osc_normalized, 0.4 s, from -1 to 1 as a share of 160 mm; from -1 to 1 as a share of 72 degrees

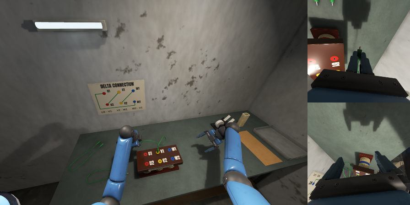R 640 -287 150, 3 58 -81, -83 -44 -34, 94. L 577 166 176, 38 -13 -92, 91 25 34, 13. Base. Camera 119 10 839, 82 9 -56, 11 -99 0

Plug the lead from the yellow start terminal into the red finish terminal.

[0.000, 0.000, 0.000, 0.000, 0.000, 0.000, -1.00, -0.473, -0.119, 0.136, -0.324, -0.081, 0.113, 0.99, 0.000, 0.000, 0.000]
